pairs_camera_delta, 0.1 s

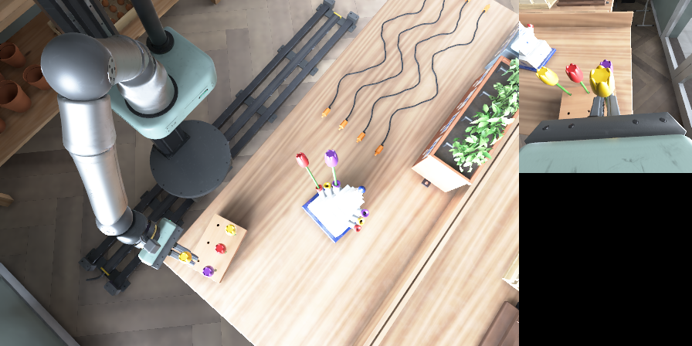R -178 224 858, 68 54 49, -50 84 -24, 5. Base. Camera 1038, -1 -27 -96

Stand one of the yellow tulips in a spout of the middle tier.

position x=+2 y=-23 z=-23 rotation rx=-1.5 ry=-0.2 rz=-2.5 grip=-5 | base forward=+0 left=+0 turn_left=+0.0
